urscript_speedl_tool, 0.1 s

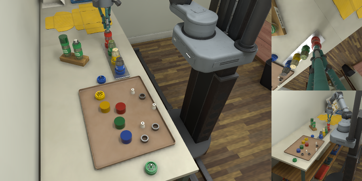R -173 622 1144, 0 100 0, -31 0 95, 12. Base. Camera 766, 0 71 70, 100 0 0

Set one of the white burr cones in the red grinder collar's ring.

speedl(in_tool([-0.002, 0.001, 0.030, 0.00, 0.00, 0.00]), a=5)
rq_move(255)
set_base([0.000, 0.000, 0.00])
